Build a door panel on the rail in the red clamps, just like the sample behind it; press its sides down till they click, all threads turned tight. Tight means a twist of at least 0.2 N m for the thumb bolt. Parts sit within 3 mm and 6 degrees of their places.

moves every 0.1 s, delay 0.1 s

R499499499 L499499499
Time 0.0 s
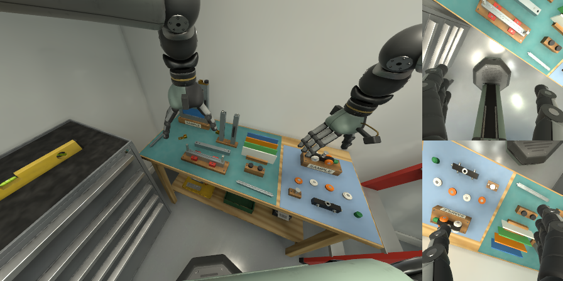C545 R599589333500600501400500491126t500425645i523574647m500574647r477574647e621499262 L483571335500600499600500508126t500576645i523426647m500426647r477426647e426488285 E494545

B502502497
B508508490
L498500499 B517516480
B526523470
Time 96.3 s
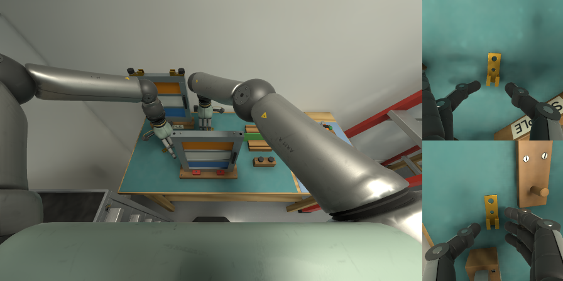C555 R493651384500600501494501400035t500472645i523526647m500526646r477526646e524555315 L445651351500600499435501576037t500528645i523401632m500474646r477399631e398537311 E500555

R501505497e494515495 L501512499
Re496508497 L501508498
hold
R502499497
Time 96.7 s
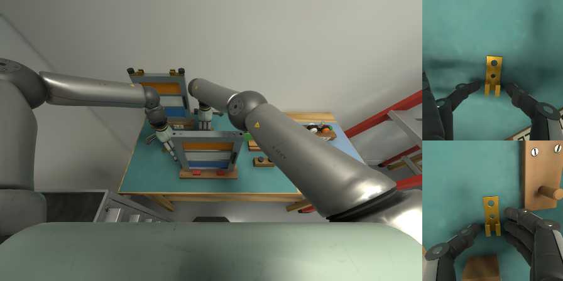C555 R493655384499600501494500400035t500472645i523526647m500526646r477526646e522561313 L445656351500600499435501576037t500528645i523401632m500474646r477399631e399541311 E500555

L501501499
Lt500497500m500504500r500498498
Rt500511500m500493501 Lt500492498i500499499m500513497r500501501
Rm500486496 L501501499500500499500t500486496i500503502m500521493r500504503
Rm500486496 Lt500500501i500497497m500497501r500499499
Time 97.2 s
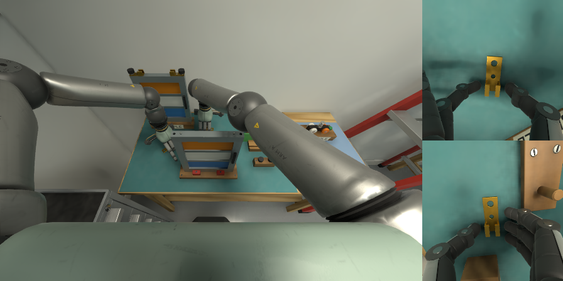C555 R493655384499600501494501400033t500474645i523526647m500525647r477526646e522561313 L445657351500600499435500576032t500527645i523401632m500477646r477400631e399541312 E500555

Rm500486495 Lt500504502i500495495m500489503r500496497
Rt500506500m500486494 Lt500507502i500491492m500486504
Rt500509499 Lt500507502m500494501
Rt500514497 Lm500496501
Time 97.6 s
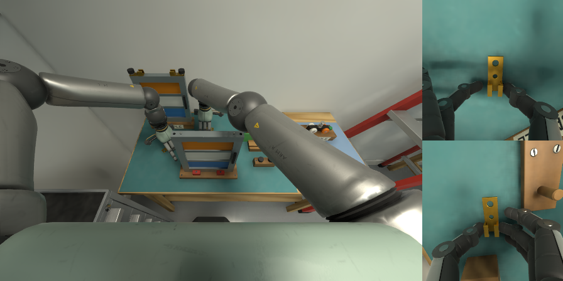C555 R493655384499600501494501400018t500480646i523526647m500515644r477526646e522561314 L445657351501600500435501576029t500524644i523403634m500477646r477398630e398541312 E500555

Rt500517495 Lt500507502i500496496
Rt500520493 Lm500497501r500498498
Rt500520491 Lm500496501
Lt500508501
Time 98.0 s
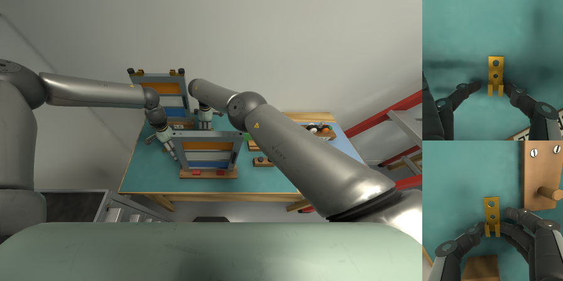C555 R493655385499600501494501400016t500483646i523526647m500517644r477526646e522561314 L445657351501600499435501576033t500525645i523400631m500475646r477399631e398541312 E500555

L500501499
Lt500508501
R502493497t500495501 L500501500t500499501i500497498m500502500r500498498
R503480496t500492501 L499501501t500493500m500506500
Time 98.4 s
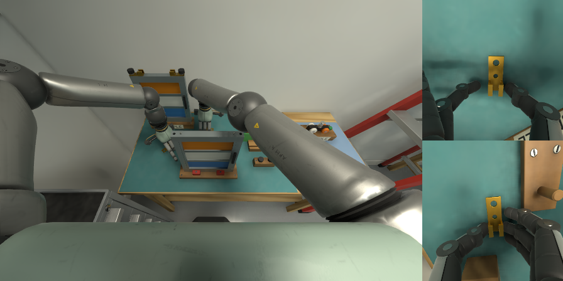C555 R493655384499600501494501400016t500487644i523526647m500521645r477526646e522561313 L445657351501600499435501576036t500528645i523400631m500474647r477399631e398541312 E500555

R505468491t500490502 L498501502t500489500m500510500
R507458483499499500500t500496500 Lt500494498i500501500m500510497r500499499
R509451476t500505499 Lt500486495i500505504m500522492r500502501
R511447470499499500500t500515496 Lt500478491i500506505m500531485r500505504
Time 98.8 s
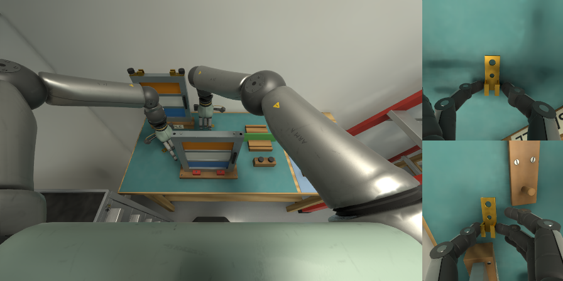C555 R494643381499600501494500400018t500474647i523526647m500510642r477526646e532548318 L444657352501600500435501576024t500522645i523398630m500481646r477400631e398541311 E500555

R512447465 Li500506505m500526488r500506505
R513447462498499500500e536457496 Li500506505r500505504
R513449461497499500500t500511497m500489495e529456491 Li500507505r500503502
R514449460497499500500e526452485 Li500507504r500503502
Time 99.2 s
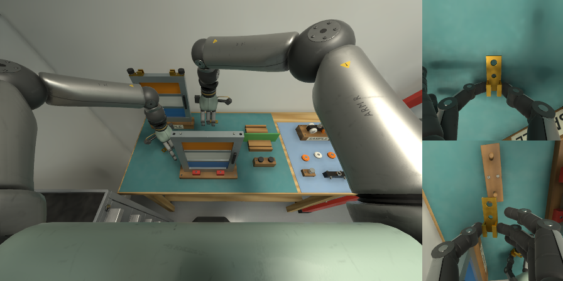C555 R498621368499600500495500400017t500478646i523526647m500513643r477526646e551527319 L444657352501600500435501576016t500520644i523405635m500486644r477407637e398541311 E500555

R514451459497499499500t500509497m500487494e524456482 Li500507504
R515453459497499499500e521459479 Li500507504r500503502
R515453458e521461477 Li500507504
R515455457497499500500e521464475 Li500507504
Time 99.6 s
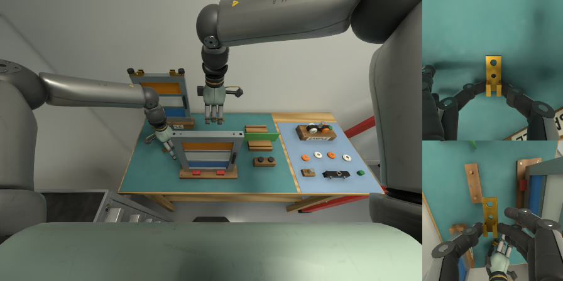C555 R503599351499600498497498400017t500479646i523526647m500513643r477526646e564507311 L444657352501600499435501576016t500519644i523413641m500486645r477410640e398541311 E500555

R515456457e520465471 Li500507503
R515458455e521470471
R515462454497500499500
R513476460
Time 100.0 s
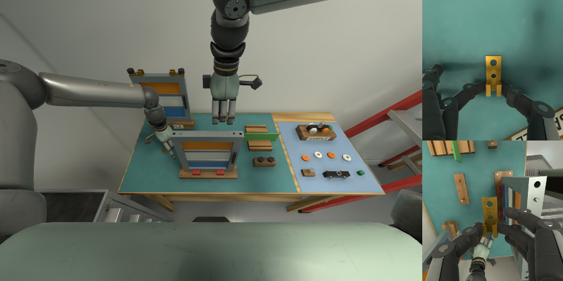C555 R509579332499600496499496400017t500479646i523526647m500513643r477526646e575491298 L444657352501600499435501576016t500519644i523422645m500486645r477412641e398541312 E500555

R510491469
R506507482
R503516493
R501513498
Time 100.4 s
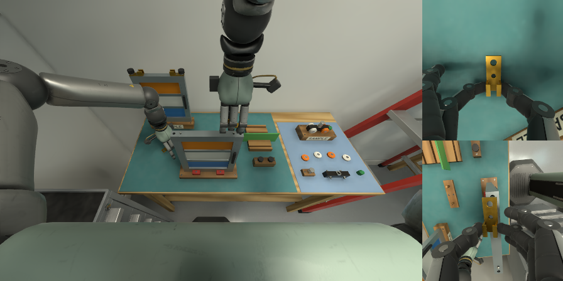C555 R513575319499600495499495400017t500479646i523526647m500513643r477526646e582489294 L444657352501600499435501576016t500519644i523423645m500486645r477413641e398541312 E500555

hold
hold
hold
hold
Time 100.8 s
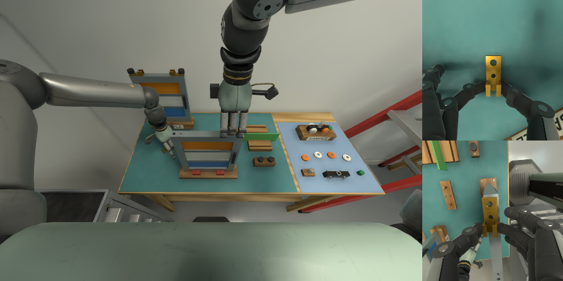C555 R513578319499600494499494400017t500479646i523526647m500513643r477526646e582491295 L444657352501600499435501576016t500519644i523423645m500485645r477413641e398541312 E500555

hold
R500500501
Lm500526487
hold
R500499499
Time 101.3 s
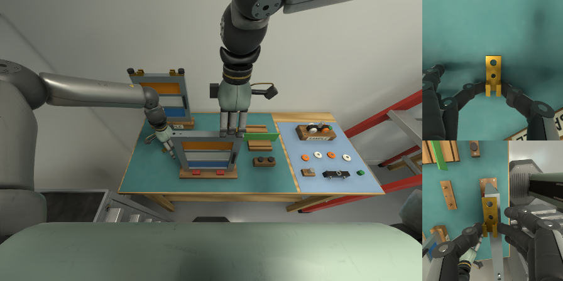C555 R513578319500600494499494400017t500479646i523526647m500513643r477526646e582491295 L444657352501600499435501576016t500519644i523423645m500485645r477413641e398541312 E500555

hold
R500499498501499500500
R500500496506499499500
R500500494511499498500
R499500492514499497500e495489491
R499501492514499497500e493489491
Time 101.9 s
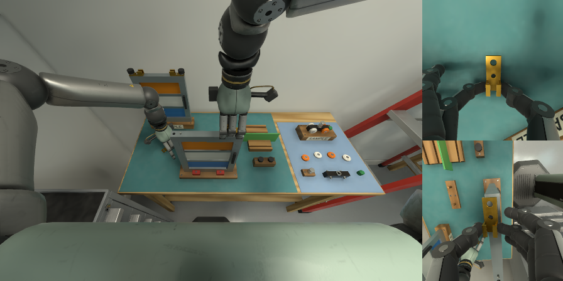C555 R512578318501600502500502400017t500479646i523526647m500513643r477526646e581489294 L444657352501600499435501576016t500519644i523423645m500485645r477413641e398541312 E500555

R500502495e495495497
R500503498503500500500
R501504500
R502504499500500500500
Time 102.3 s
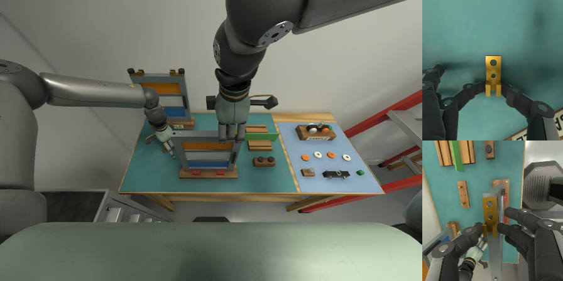C555 R512579317504599515501515401017t500479646i523526647m500513643r477526646e580487292 L444657352501600499435501576016t500519644i523423645m500485645r477413641e398542312 E500555

R502503499
hold
R502501499
R502501499
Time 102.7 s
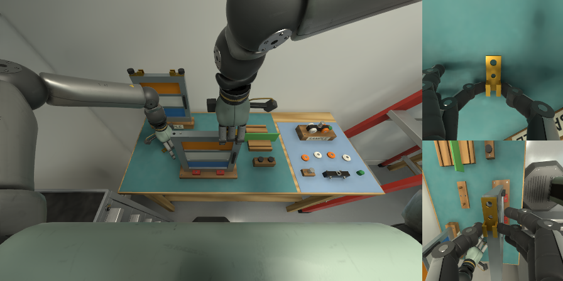C555 R512581317504599515501515401017t500478646i523526647m500513643r477526646e580487293 L444657352501600499435501576016t500519644i523423645m500485645r477413641e398541312 E500555

R502502499
hold
hold
Rt500507498m500490496
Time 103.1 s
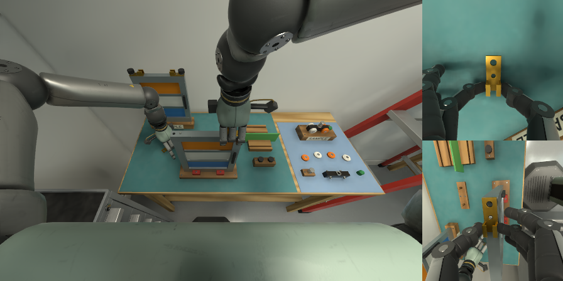C555 R513582317504599515501515401017t500479646i523526647m500513643r477526646e580488293 L444657352501600499435501576016t500519644i523423645m500485645r477413641e398541312 E500555

R501499499t500502499m500497499
Rt500499500m500501500
Ri500501500r500501500
R500499499t500499500i500502500r500502500
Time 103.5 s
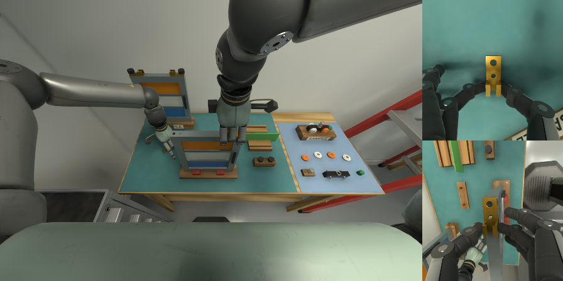C555 R513582317504599515501515401019t500477646i523526647m500514643r477526646e580488293 L444657352501600499435501576016t500519644i523423645m500485645r477413641e398541312 E500555

R500498499t500499500m500501500
Rt500497500i500504500m500503500r500504500
R501497499t500492499i500506500m500509501r500506500
R501494499t500493499i500504500m500510502r500504500
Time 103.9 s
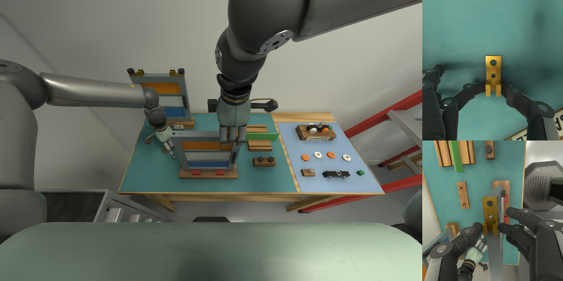C555 R513581317504599515501515401023t500475646i523529647m500517643r477529646e580487293 L444657352501600499435501576016t500519644i523423645m500485645r477413641e398541312 E500555

R501490498t500495499i500501500m500509503r500502500
R500488498t500499499i500499500r500499500
R500489499i500498500m500503501r500498500
R500493499i500497500r500497500
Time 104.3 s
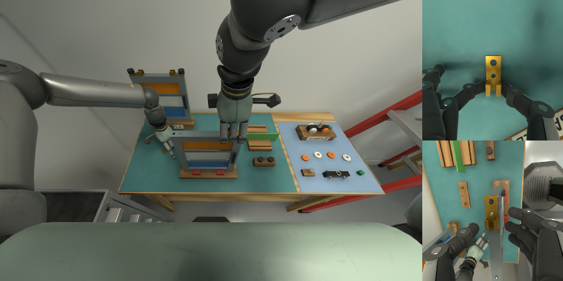C555 R513577317504599515501515401038t500470645i523531647m500526646r477531646e581486291 L444657352501600499435501576016t500519644i523423645m500485645r477413641e398541312 E500555

Ri500497500r500497500
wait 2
Rt500497501i500503501m500503501r500503501
Rt500486504i500517502m500514504r500519503
Rt500474505i500543500m500530504r500546499
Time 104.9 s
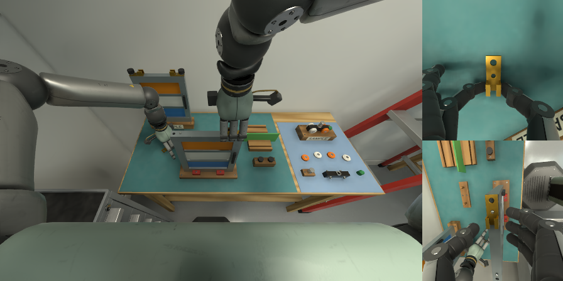C555 R513576317504599515501515401040t500470645i523529647m500528646r477529647e581486290 L444657352501600499435501576016t500519644i523423645m500485645r477413641e398541312 E500555

Rt500463501i500562487m500539500r500557490
Rt500467497i500555481m500533496r500548485
Rt500478496
Rt500486496i500515489r500513491
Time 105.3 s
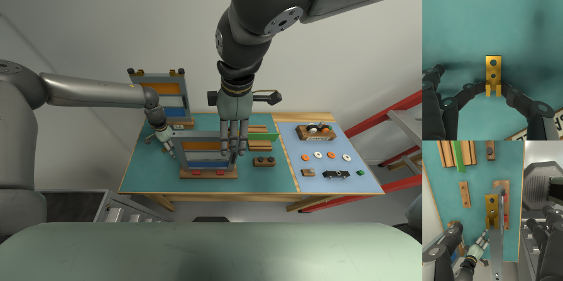C555 R513576317504599515501515401110t500438649i523587640m500565649r477584642e581486290 L444657352501600499435501576016t500519644i523423645m500485645r477413641e398541312 E500555

Rm500503499r500511492
hold
hold
R507505501500499500500t500503499m500496500
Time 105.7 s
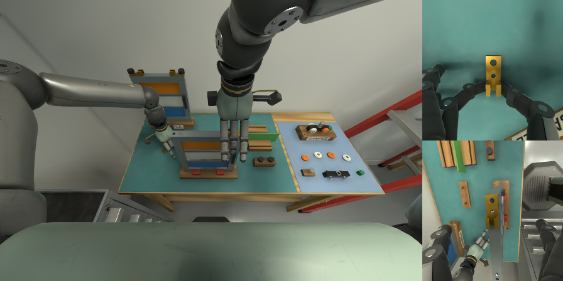C555 R513576317504599515501515401126t500426645i523602630m500574646r477601631e581486290 L444657352501600499435501576016t500519644i523423645m500485645r477413641e398541312 E500555

R514511502499498500500t500507500m500492500
R522517504499496500500t500510500m500490500
R527522505499494501500t500511500m500489500e523513502
R531527506498493501500t500510500m500489500
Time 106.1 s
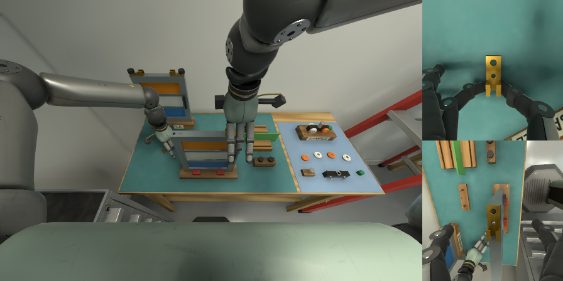C555 R518580318503599514504514401117t500431645i523602629m500566647r477602629e585488291 L444657352501600499435501576016t500519644i523423645m500485645r477413641e398541312 E500555

R532528506498492500500t500508500m500489500
R531529506497491500500t500506500m500489500
R531530506497490500500t500506500m500489500
R531531506497490500500t500506499m500489500 Lt500482493m500527486
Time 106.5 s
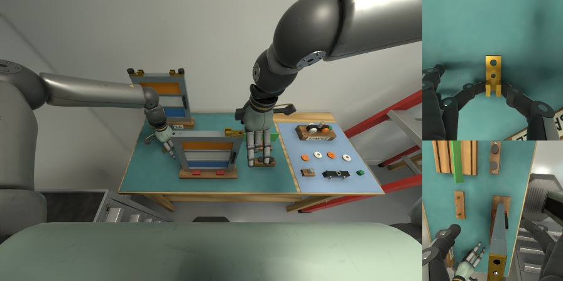C555 R531593321501599511516511402093t500441645i523602629m500553647r477602629e597497292 L444657352501600499435501576016t500519644i523423645m500485645r477413641e398542312 E500555

R531531506497489500500t500508499m500488500
R530531507497489500500t500508500m500488500e519520500
R528531506498490500500t500509500m500488500
R526533506498491500500t500509500m500489500
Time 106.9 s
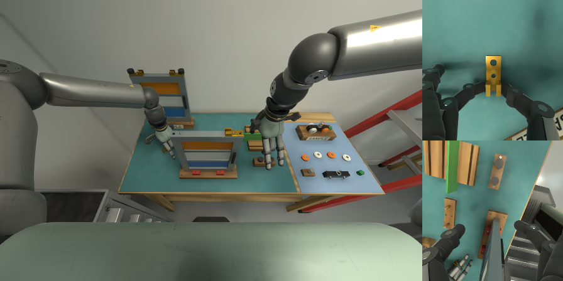C555 R545607324500600506531506405072t500449645i523602629m500539647r477602629e607506292 L444657352501600499435501576016t500519644i523423645m500485645r477413641e398542312 E500555

R525534506498491499500t500509500m500495500e515527504
R523534505498492499500t500509500m500496500e513531505
R519535504498493500500t500509500e510529505
R513532502499495500500t500511500m500498500e507527506
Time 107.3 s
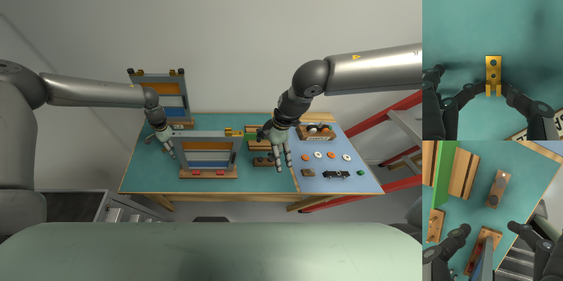C555 R556622326500600502544502410054t500458645i523602629m500530647r477602629e614518293 L444657352501600499435501576016t500519644i523423645m500485645r477413641e398541312 E500555

R507527501500496499500t500502499m500496499e505525507
R502520500t500508498i500497503m500485496r500497503
R500514499t500502500i500501500m500499500r500500499
R499507499t500504500m500504501
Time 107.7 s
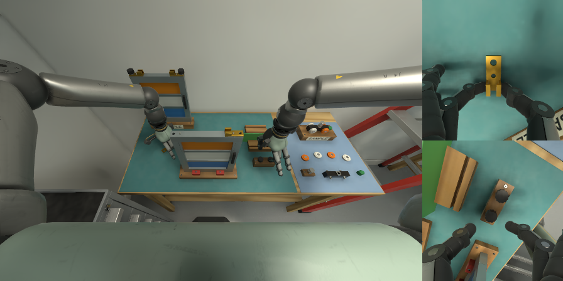C555 R560635327500600501549501413041t500466645i523602630m500524646r477602629e616528296 L444657352501600499435501576016t500519644i523423645m500485645r477413641e398541312 E500555

Ri500501499r500501499
Rr500504496
R500499499i500501499r500504496
R500500499
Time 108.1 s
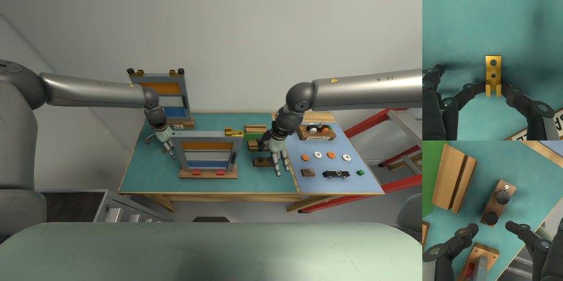C555 R560637327500600501549501413040t500469645i523602630m500527646r477600632e616529296 L444657352501600499435501576016t500519644i523423645m500485645r477413641e398541312 E500555

R498504500499500501500r500502498
R497508500499501501500i500502498
R497513500
R499517500e499514505
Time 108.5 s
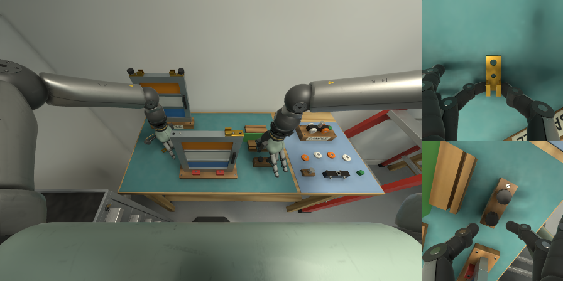C555 R559639328499600500549500413041t500470645i523601631m500528647r477599632e616530297 L444657352501600499435501576016t500519644i523423645m500485645r477413641e398541312 E500555

R500516499e500518504
R500513499e501517503
hold
R500502499
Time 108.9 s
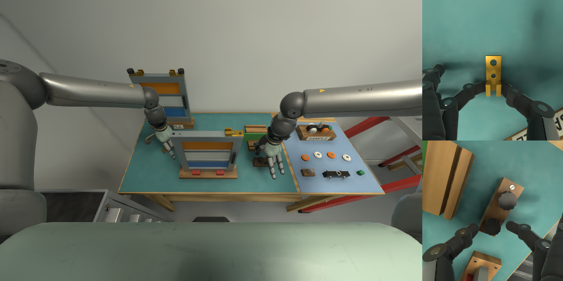C555 R559646328500600500548500412041t500470645i523601631m500528647r477599632e616537299 L444657352501600499435501576016t500519644i523423645m500485645r477413641e398542312 E500555

hold
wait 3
R499498499
hold
R499499500
